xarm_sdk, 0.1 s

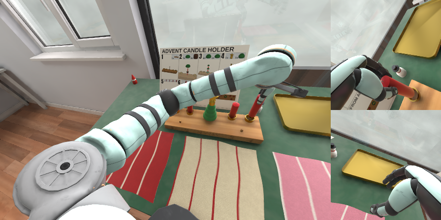R 611 -277 167, -1 34 -94, 100 3 0, 49, tips 13 8 105, 18 70 105, 3 70 105. L 641 35 158, 1 -1 -100, -100 6 -1, 19, tips 13 -23 104, 18 -54 106, 3 -55 105. Base. Head 40 36. Camera 186 55 511, 46 52 -72, 62 -77 -16
right.set_servo_cartesian([611.3, -277.1, 167.3, 180.0, -20.1, 91.5])
right.set_gripper_position(522)
right.move_thumb(12.5, 8.3, 104.5)
right.move_index(17.8, 70.5, 105.5)
right.move_middle(3.4, 70.3, 105.2)
left.set_servo_cartesian([640.7, 34.9, 157.9, -179.5, -0.3, -93.3])
left.set_gripper_position(202)
left.move_thumb(13.3, -22.7, 104.4)
left.move_index(17.8, -54.2, 105.6)
left.move_middle(3.3, -54.7, 105.2)
base.move(0.0, 0.0, 0.0)
head.move(40.0, 36.0)

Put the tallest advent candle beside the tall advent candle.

right.set_servo_cartesian([611.2, -277.1, 167.3, 180.0, -20.0, 91.5])
right.set_gripper_position(525)
right.move_thumb(12.6, 7.8, 104.5)
right.move_index(17.8, 70.1, 105.5)
right.move_middle(3.4, 69.7, 105.2)
left.set_servo_cartesian([641.5, 34.7, 155.2, -179.1, -0.5, -93.3])
left.set_gripper_position(46)
left.move_thumb(14.3, -31.7, 102.4)
left.move_index(17.8, -47.2, 103.6)
left.move_middle(3.6, -51.0, 104.0)
base.move(0.1, 0.1, 0.0)
